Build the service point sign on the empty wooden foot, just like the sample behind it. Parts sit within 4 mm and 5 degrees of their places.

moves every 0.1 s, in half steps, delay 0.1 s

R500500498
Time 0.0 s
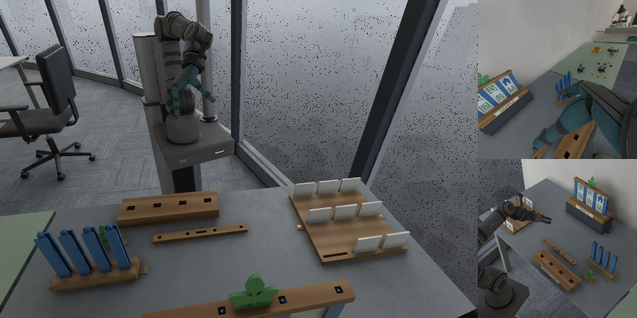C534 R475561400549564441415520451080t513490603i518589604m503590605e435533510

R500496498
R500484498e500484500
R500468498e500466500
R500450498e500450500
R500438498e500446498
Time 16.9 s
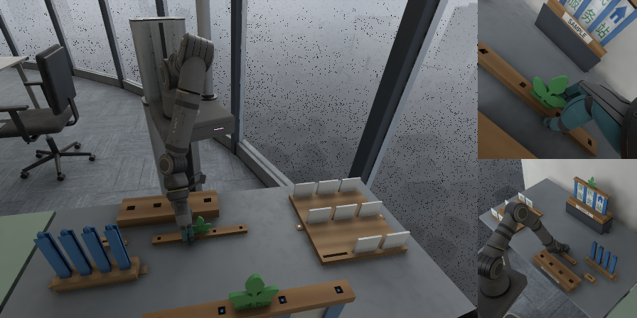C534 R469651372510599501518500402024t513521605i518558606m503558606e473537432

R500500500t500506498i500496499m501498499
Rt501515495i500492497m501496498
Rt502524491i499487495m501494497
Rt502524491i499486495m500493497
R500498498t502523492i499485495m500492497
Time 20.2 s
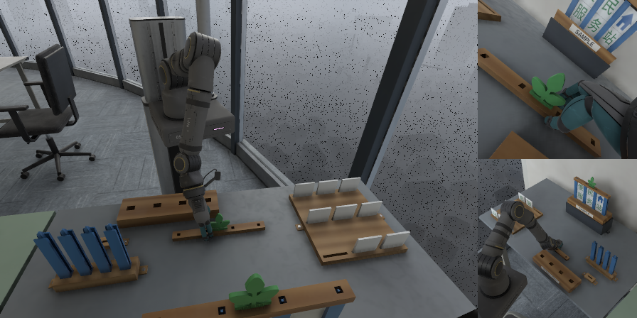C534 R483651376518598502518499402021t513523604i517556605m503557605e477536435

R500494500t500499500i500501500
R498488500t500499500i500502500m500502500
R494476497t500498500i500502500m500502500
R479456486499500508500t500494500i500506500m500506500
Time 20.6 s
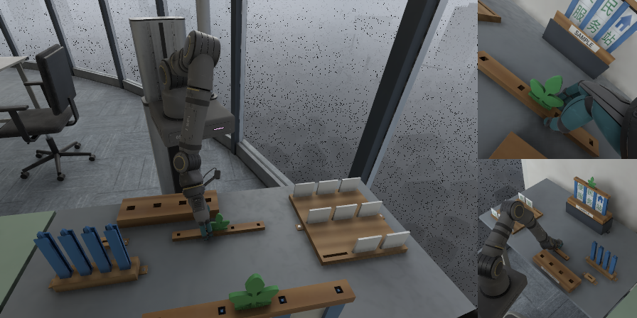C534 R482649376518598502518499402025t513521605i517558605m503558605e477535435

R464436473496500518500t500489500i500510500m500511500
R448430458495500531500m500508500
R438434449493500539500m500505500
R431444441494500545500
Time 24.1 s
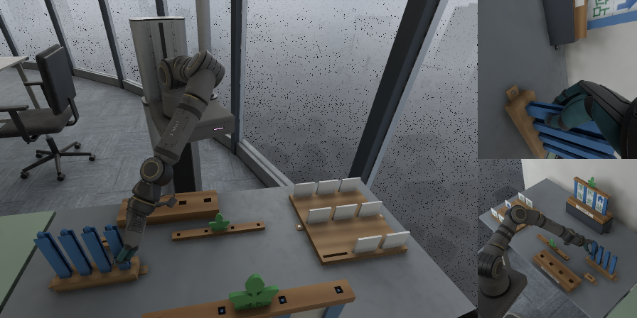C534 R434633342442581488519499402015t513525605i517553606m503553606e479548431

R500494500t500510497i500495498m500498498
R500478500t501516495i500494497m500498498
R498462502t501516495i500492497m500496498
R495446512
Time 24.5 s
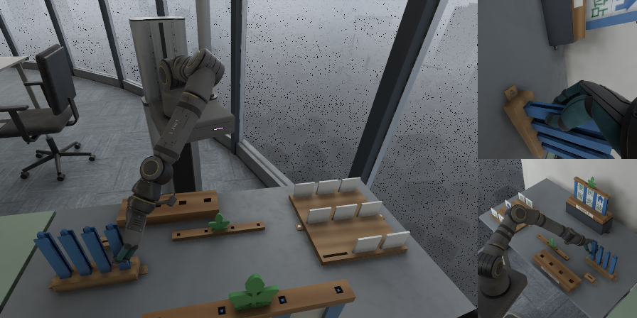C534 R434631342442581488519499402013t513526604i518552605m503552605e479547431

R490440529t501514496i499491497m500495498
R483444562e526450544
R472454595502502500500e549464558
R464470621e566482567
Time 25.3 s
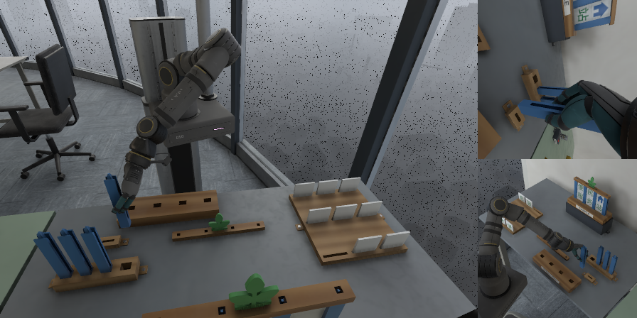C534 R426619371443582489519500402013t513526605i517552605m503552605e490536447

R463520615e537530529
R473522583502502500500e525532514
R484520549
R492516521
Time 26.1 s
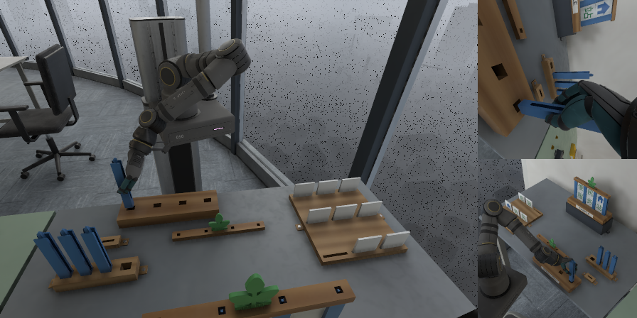C534 R419624392443582490518500402013t513526605i517552605m503552605e498543452

R500500500
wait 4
R500502500500498500500
R500504500500496500500
R500506500500494500500
R498510500
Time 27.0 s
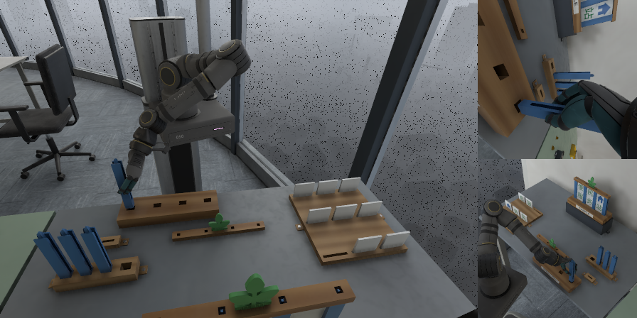C534 R419624392444582489519500402013t513526605i517552605m503552605e498544452

R498514500502496500500
R498516500t500514495i500491497m501495498
R500514500
R500510500
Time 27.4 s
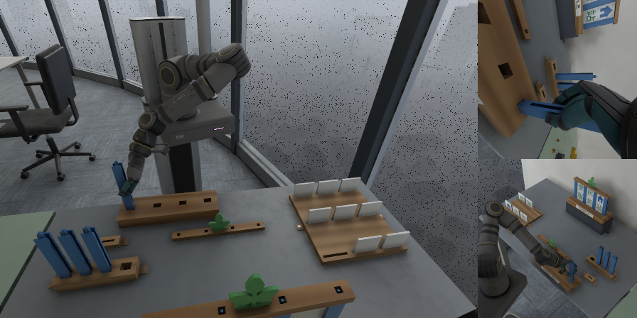C534 R419626392444582488521501402013t513526605i517552605m503552605e498546451

hold
hold
R500500498
hold
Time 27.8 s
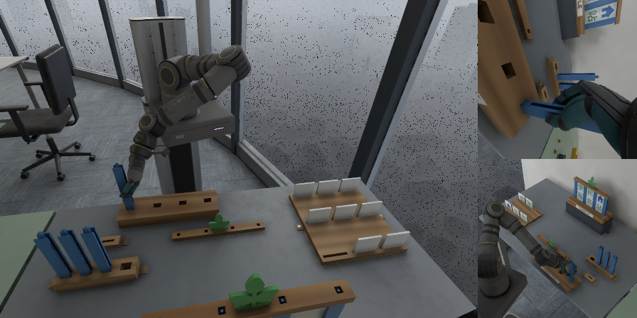C534 R419628392444582488521501402013t513526604i517552605m504552605e498547450

hold
hold
R498504500
R498510498
R500520498
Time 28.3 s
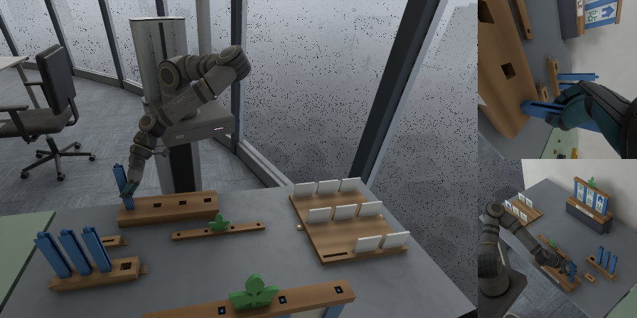C534 R419628392444582488521501402013t513526604i517552605m504552605e498547450

R500528498
R500526498500502502500
R498520498
R500512498
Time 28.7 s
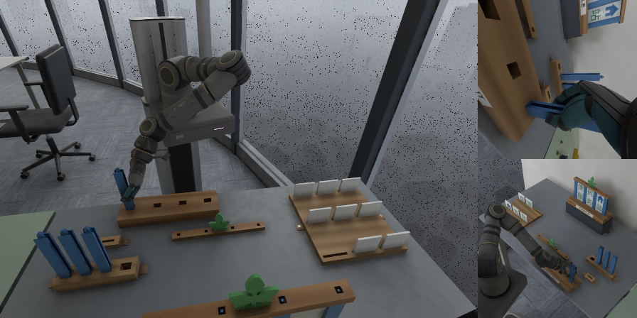C534 R419632392444582489521501402013t513526604i517552605m504552605e499551449

hold
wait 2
R498502500
R498504500
R498508500
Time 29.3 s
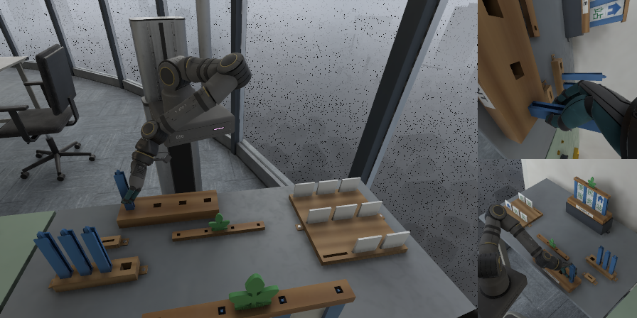C534 R419633391443581489520501402013t513526604i517552605m504552605e499553449

R500512500
hold
R498510498
Rt503513496
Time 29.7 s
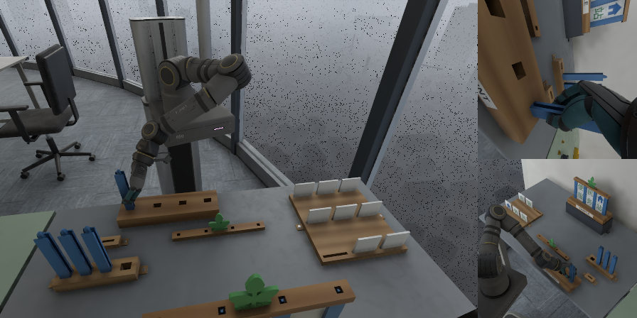C534 R419634392443581489520501402013t511526604i517552605m504552605e499553449

hold
R498506498
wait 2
R498506498t504514496m500496499
R498508498
R498512498
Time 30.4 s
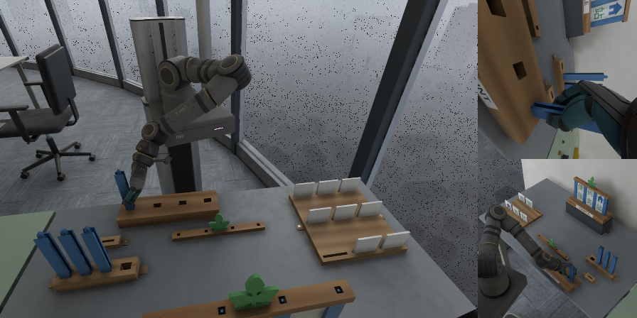C534 R419635392443581489520501402013t511526604i517552605m504552605e499554449

R498516498
R498516498
hold
hold
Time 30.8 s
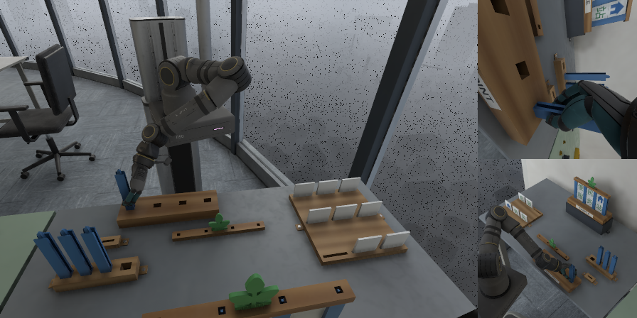C534 R419636392443581489520501402013t512526604i517552605m504552605e499555449

hold
Rt505514496
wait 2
R500504498t502507498i500496499m500498499
R502502498t499500500i500500501m500501500
Rt499499500i500501500
R502500500t500499500i500502500m500502500
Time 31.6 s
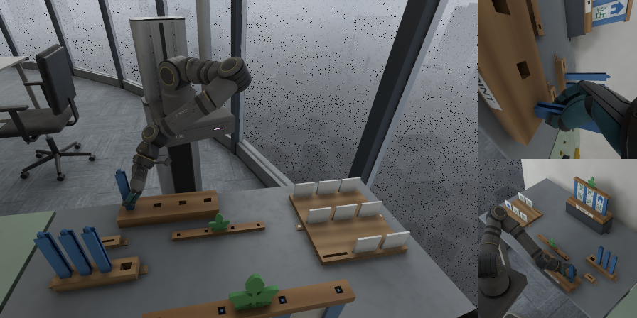C534 R419636392443581489520501402014t512525604i517552605m503552605e499555449

R504494500t500498500i500502499m500502500
R510484501t500498500i500503500m500503500
R524466502t500492500i500508500m500509500e510466529
R538448503t501487500i500514500m500514500e512444547
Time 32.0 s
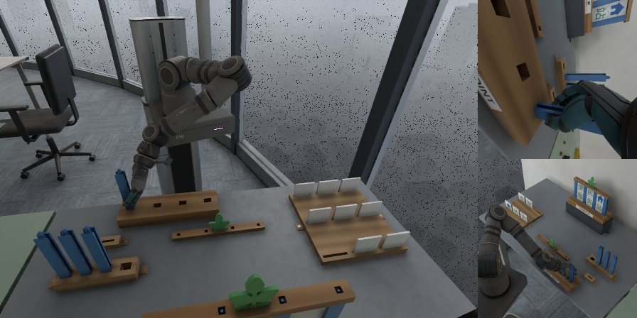C534 R420636392443581489520501402019t512523604i517555605m503555605e499554449

R555438487
R563440467
R558452429
R544464400
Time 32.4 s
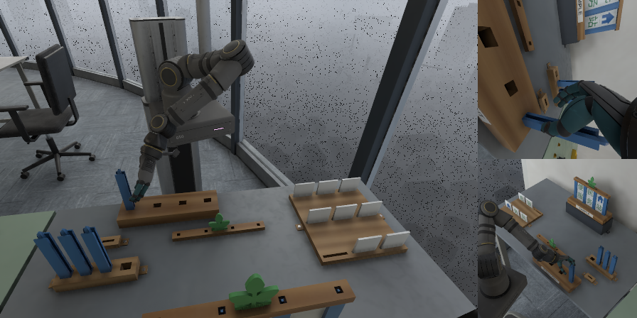C534 R429626390443582489521501402044t512511605i517568605m503568605e501543458

R526476373498502500500
R509484365
R497492362
R489496362498500502500
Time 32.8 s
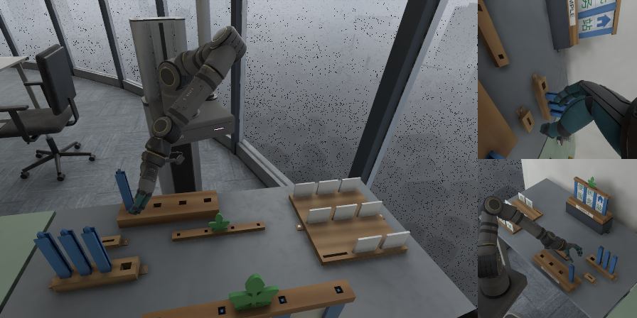C534 R435621371443581489519501402046t513510604i517568605m503569605e493535451

R479504369
R472514384
R471520416
R476524448498500498500
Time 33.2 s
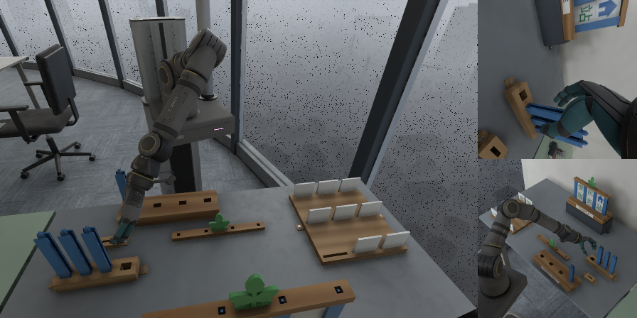C534 R432621348442580489519500402046t513510604i517568605m503569605e478535436

R484520477
R491514491
hold
hold
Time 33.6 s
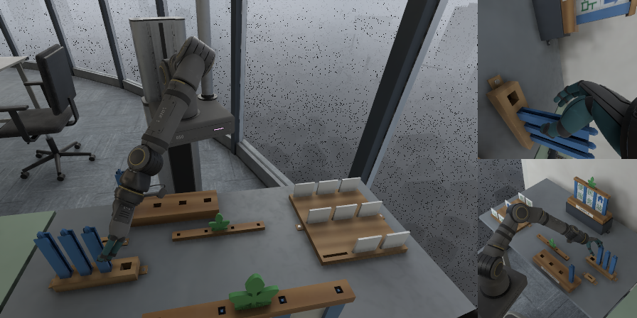C534 R429625341442581489519500402046t513510604i517568605m503569605e473539431

hold
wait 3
R500500502
hold
hold
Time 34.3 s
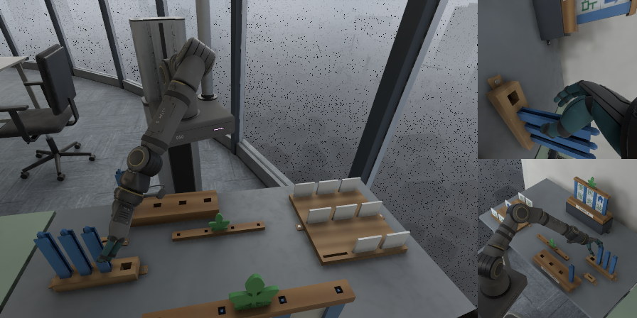C534 R429625341442581488519499402046t513510604i517568605m503569605e473540431

hold
R496506498t500504500i500497500m500497500
R490514499t500506500i500495500m500495500
R482526497
R476534496t500505500i500495500m500495500
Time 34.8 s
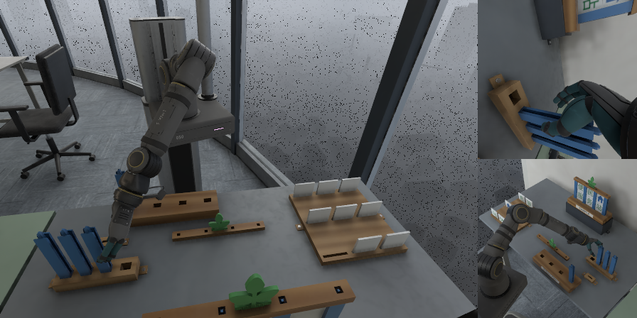C534 R428627341442581488519500402039t513514605i517565605m503565605e473541430

R474538496t500504500i500496500m500495500
R476534496t500504500i500496500m500495500
R484522497t500504500i500496500m500495500
Rt500504500i500496500m500495500
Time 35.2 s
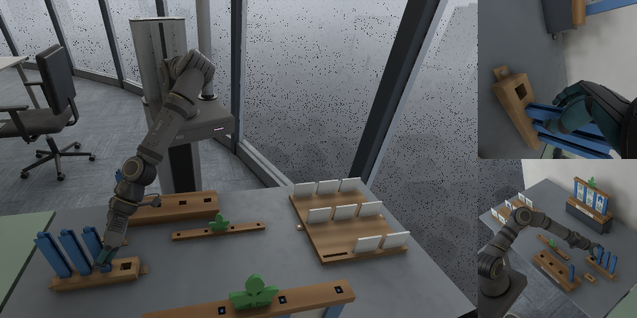C534 R424633341442581488519500402029t513518605i517560605m503560605e473546428

Rt500504500i500496500m500495500
R500500500t500504500i501496500m500495500
Rt500505500i501496500m500495500
Ri500496500m500495500
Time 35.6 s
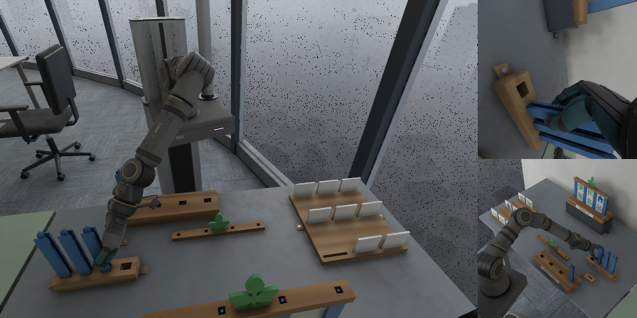C534 R423633341442581488519499402019t513523605i518556605m504554605e473548427

Rt500504500i500496500m500495500
R500496500t500500499i500496500m500500499
R500486500i500495500m500501499
R498474500t500507498i500498499m500497499
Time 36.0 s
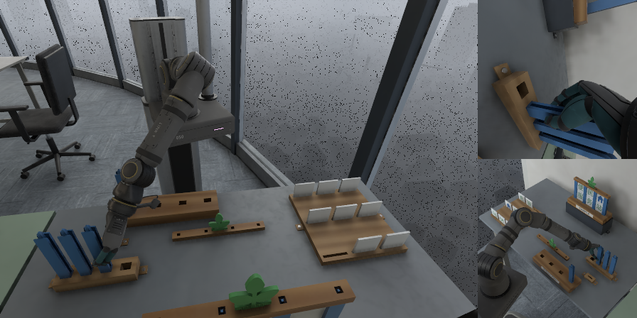C534 R423633341442581488519499402016t513523605i518552605m503552605e473548427

R500458504t501513497i499496498m500495499
R503446512t501517495i499493497m500494498
R513442539t501515496
R524446570m500494498
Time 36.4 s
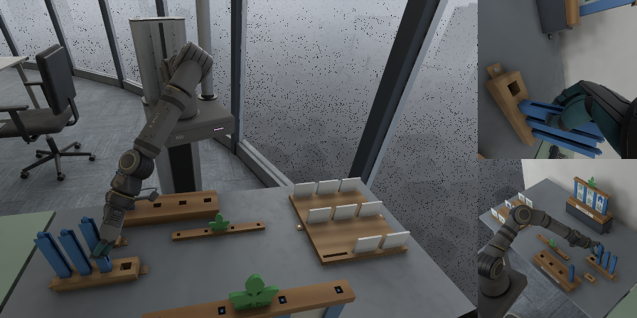C534 R423626342442581488519499402013t513526604i517552605m503551605e472542429

R532460602e582462573
R538472621t500513496e593476585
R541484631502502500500e594488595
R541492633e585492601
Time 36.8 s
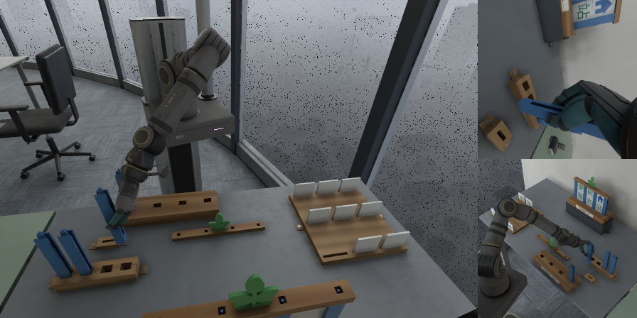C534 R429619359442581488519499402013t513526604i517552605m503551606e483535440

R541498635e575498606
R539504633e565502609
R536514623
R533522608
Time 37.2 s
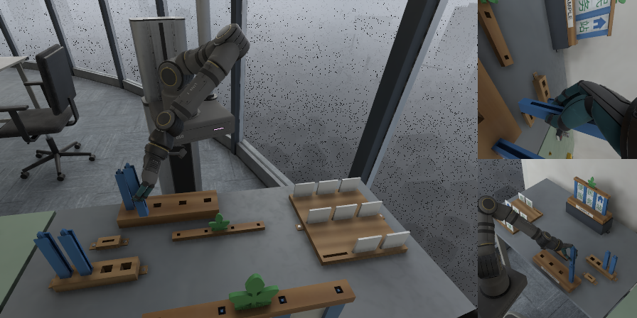C534 R436619382443581489519500402013t513526604i517552605m503551606e497534458

R522522574
R512520543
R503514516
R500512504m501493497
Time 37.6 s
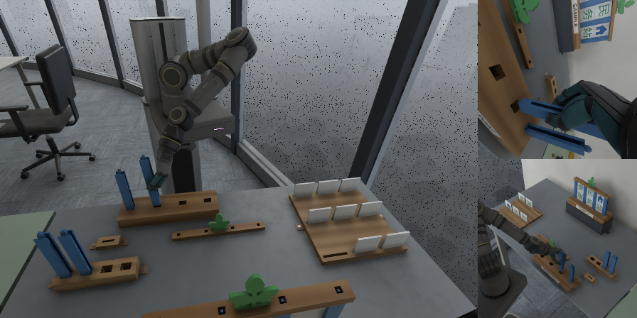C534 R440623395442581489519500402013t513526604i517552605m503551606e503538471

hold
R500504500
hold
hold
R498500498
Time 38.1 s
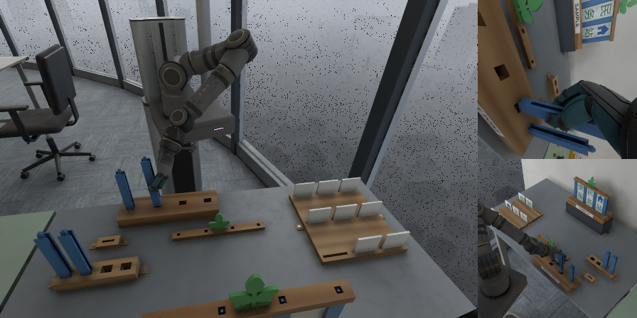C534 R440624395442581489519500402013t513526604i517552605m503551606e504539471

hold
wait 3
Rt499512496
hold
R500500500500498502500
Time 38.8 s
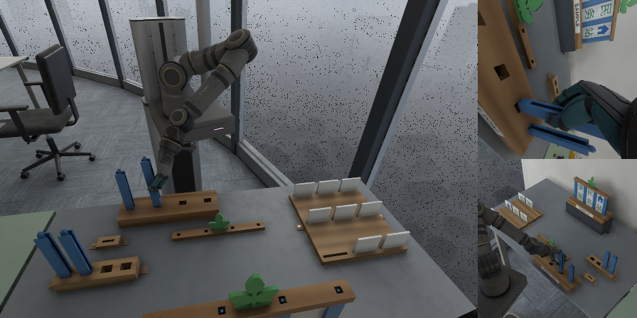C534 R440624395442581489518500402013t513526604i517552605m503551606e504539471

R500500500502494506500
R500502500505490508500
R500506500505490508500
R500510500502492506500
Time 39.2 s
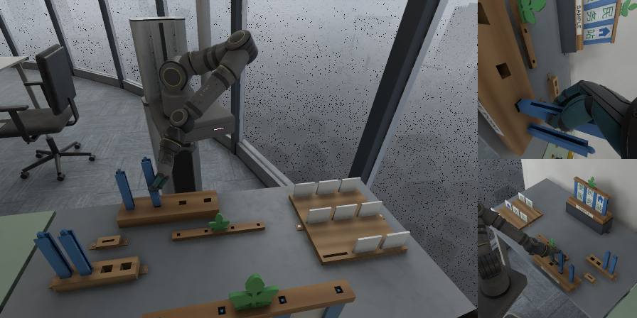C534 R440624395440579488521501402013t513526604i517552605m503551605e504540472

R500514500502496504500
R500516500
R498514498
R498510498
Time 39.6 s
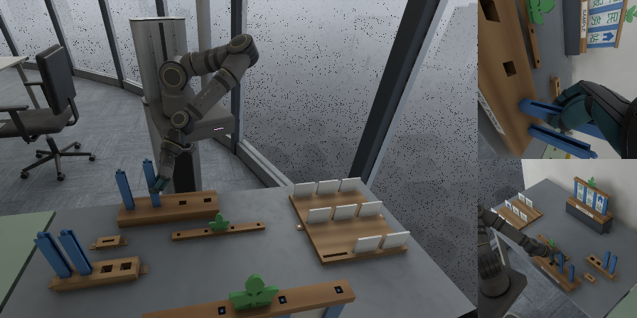C534 R440626395439578487524504403013t513526604i517552605m503551605e506543472

hold
hold
hold
R500504500
R500510500
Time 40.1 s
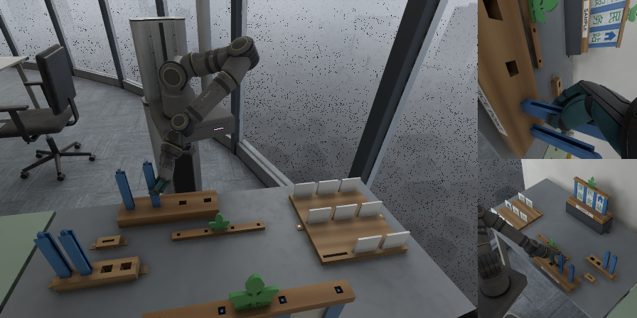C534 R440628395439578488524504403013t513526604i517552605m503551605e506544471

R500520498500502502500
R500528498500504502500
R500528498
R500522498m500492496
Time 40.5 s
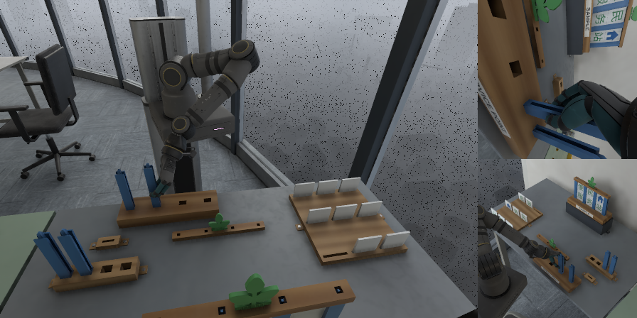C534 R440631395438577488523504403013t513526604i517552605m503551605e507548471

R500514498
hold
R500504500500500500500
hold
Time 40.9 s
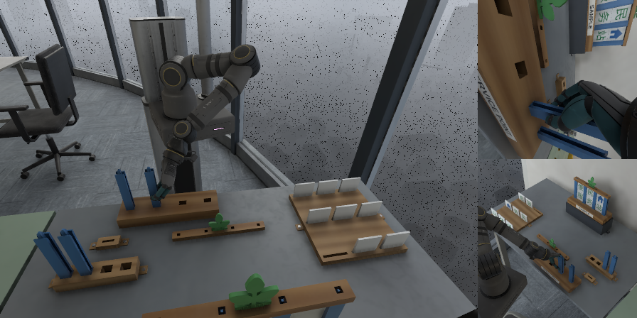C534 R440633395438577489523504403013t512525604i517551605m503550605e507550470

hold
R500502500t501510498i500495499m501495498
R500500500t500503499i500498499m500498499
R502500500t500499500i500501500m500501500
R502498500t500499500i500501500m500501500
R506492500t500498500i500502500m500502500
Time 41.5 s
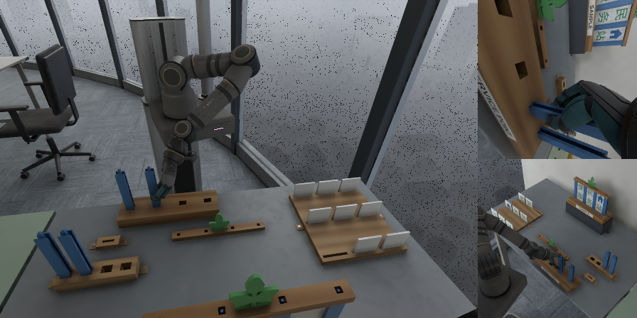C534 R440633395438577489522504403015t512524604i517552605m503552605e507550471

R512482501t500498500i500502500m500502500
R526464502t500494500i500506500m500507500
R540448501t501490500i500511500m500512500
R549434482t501489500i500513500m500514500
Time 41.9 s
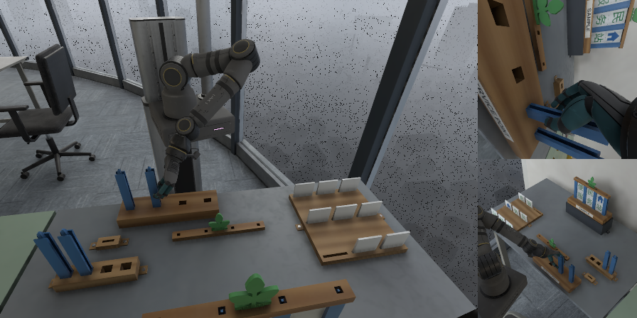C534 R443629396438577488523504403023t511520604i517556605m503556605e507547473

R545430456i500510500
R521440420498502498500
R491456392498502496500m501502500
R460474377498502496500
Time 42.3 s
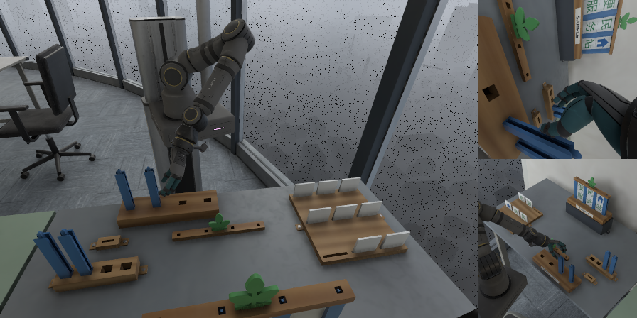C534 R450618388438578489522503403044t512511604i517568605m503568605e501533474

R439488375498502496500
R428500378498502496500
R422508382498502494500
R416514385498502494500
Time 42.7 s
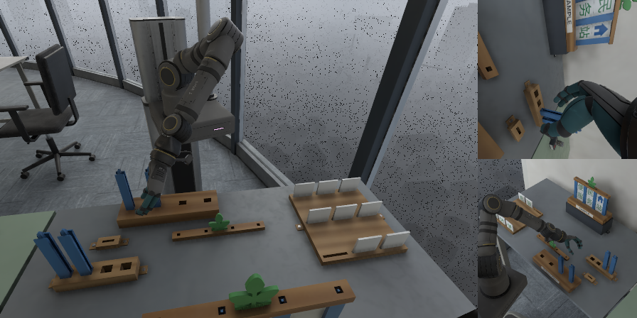C534 R440616366439579489521502402045t512510604i517568605m504568605e492530454

R413520389498502494500
R413526397
R418532408498500496500
R434534435
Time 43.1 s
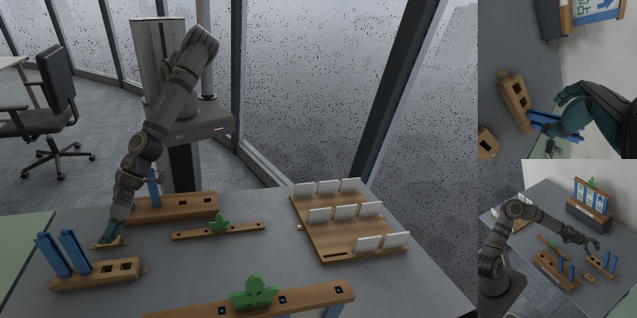C534 R426620347441580489519501402045t512510604i517568605m504568605e475533436

R455532460
R474524482
R487516493
hold
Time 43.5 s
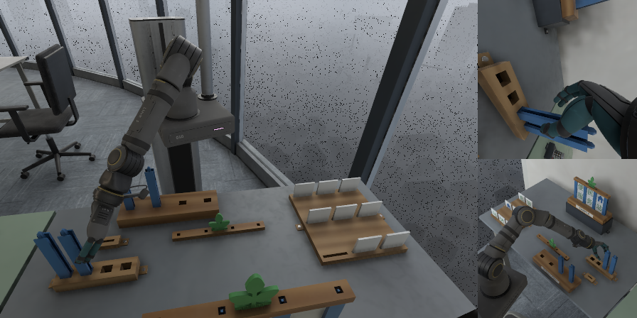C534 R418624340442581489519500402045t512510604i517568605m504568605e465538428

hold
R500500500
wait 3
R496506498t500506500i500495500m500495500
R490514499
R482526496m500495500
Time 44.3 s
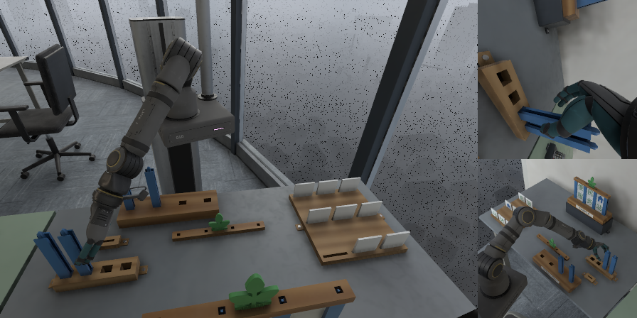C534 R417625340442581488519500402044t512511604i517567605m504568605e465540427

R475534494t500504500i501495500m500495500
R473536494t500504500i501495500m500495500
R476534496t500504500m500495500
R482522497t500504500i500496500m500495500
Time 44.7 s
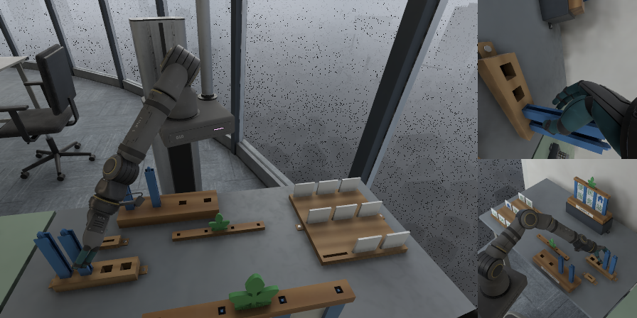C534 R414631339442581488519500402031t512517605i518561605m504561605e463544425

Rt500504500i500496500m500495500
Rt500504500i500496500m500495500
Rt500505500i500496500m500495500
Rt500505500i500496500m500495500
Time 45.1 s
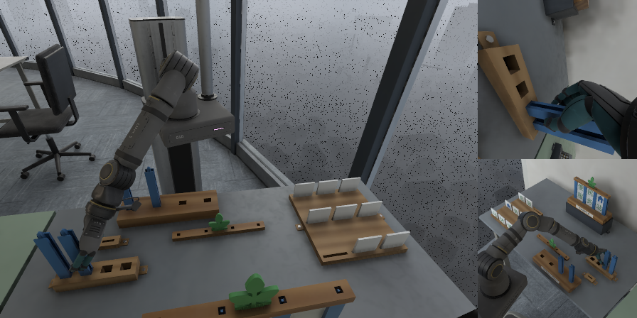C534 R411633338442581488519500402021t513521605i518556605m504555605e462547424

Rt500505500i500496500m500495500
Rt500500499i500495500m499500500
R500498500t500502500i500499500m500499500
R500490500t500508498i499497499m500498499
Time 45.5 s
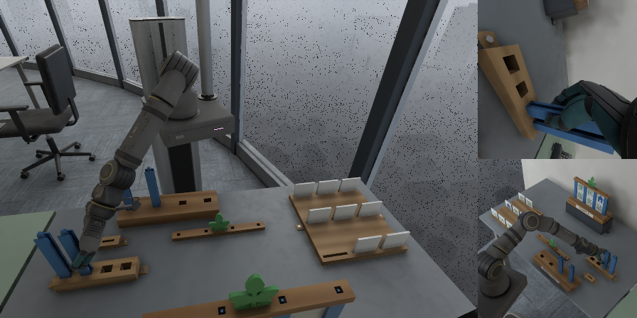C534 R411633338442581488519500402015t513524605i518552606m504552606e462547424

R500478500t501514497i499495498m500496498
R500460502t501516495i499492497m500495497
R507448507t501514496m500494498
R522444526t501514496i500491497
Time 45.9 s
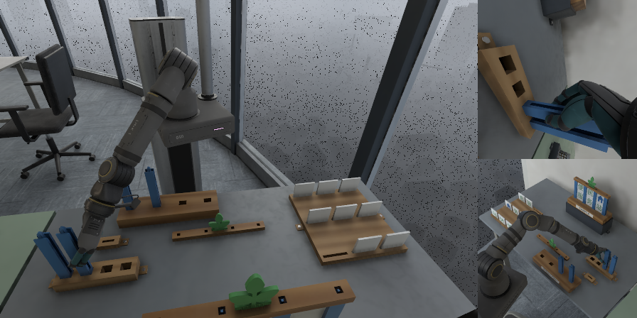C534 R411630338442581488519500402013t513526605i517552605m503552605e462544424

R542448551500502500500e556450542
R563462577e589458557
R576472592e606470569
R583482602e609478581
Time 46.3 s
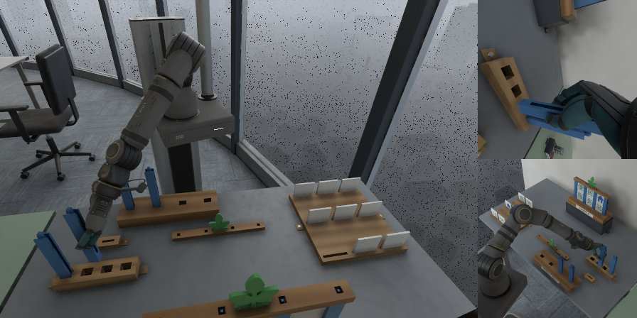C534 R417622346442581488519500402013t513526605i518552605m503551606e469536431

R585486605e602484590
R587492607e592488599
R585496607e583492606
R587500607
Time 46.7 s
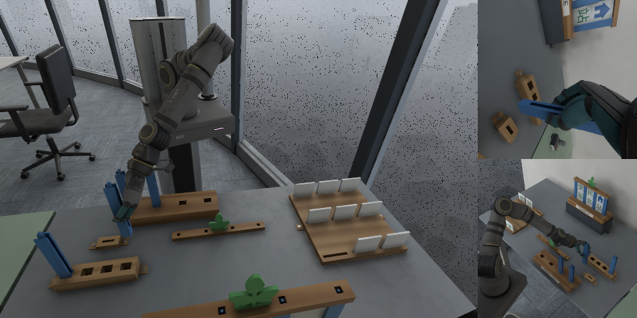C534 R432619364442581488519499402013t513526605i518552605m503551606e487532446

R585502607
R585504607500502500500
R583508604
R576516596
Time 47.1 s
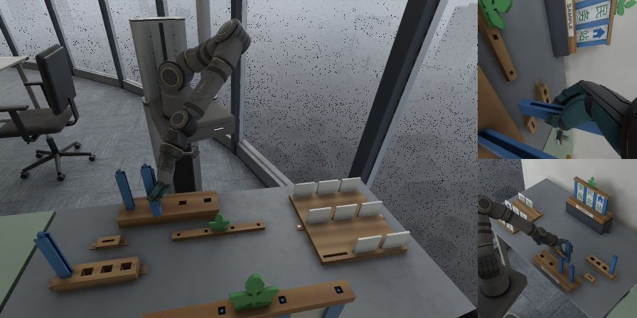C534 R447619382442581488519499402013t513526605i518552605m503551606e499532466

R565522581
R545522555
R525518530
R509514511
